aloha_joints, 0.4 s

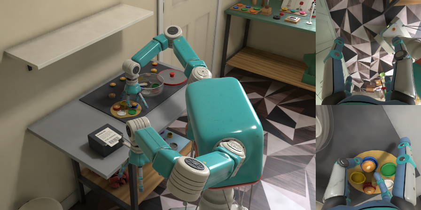R joints 108 97 -107 122 101 -73 -11, 391 -398 33, -1 -1 -100, 60 80 -1, 42, tips 0 -27 124, 85 0 117, 0 28 124, -83 0 118. L joints 124 77 -94 126 -62 81 -21, 372 227 146, 1 0 -100, 0 -100 0, 126, tips 0 73 123, 73 0 123, 0 -73 123, -73 0 123. Torso joints 258. Base. Camera 370 1126 1081, -6 -82 -57, -100 7 0
[2.158, 1.341, -1.638, 2.193, -1.090, 1.416, -0.360, 1.00, 0.000, 0.073, 0.123, 0.073, 0.000, 0.123, 0.000, -0.073, 0.123, -0.073, 0.000, 0.123, 1.894, 1.687, -1.869, 2.126, 1.759, -1.269, -0.199, 0.33, 0.000, -0.027, 0.124, 0.085, 0.000, 0.117, 0.000, 0.028, 0.124, -0.083, 0.000, 0.118, 0.258, 0.000, 0.000, 0.000]

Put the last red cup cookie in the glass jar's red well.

[2.158, 1.341, -1.638, 2.194, -1.090, 1.416, -0.359, 1.00, 0.000, 0.073, 0.123, 0.073, 0.000, 0.123, 0.000, -0.073, 0.123, -0.073, 0.000, 0.123, 1.961, 1.810, -1.797, 2.093, 1.837, -1.431, -0.323, 0.36, 0.000, -0.030, 0.123, 0.093, 0.000, 0.112, 0.000, 0.029, 0.123, -0.097, 0.000, 0.109, 0.258, 0.000, 0.000, 0.000]
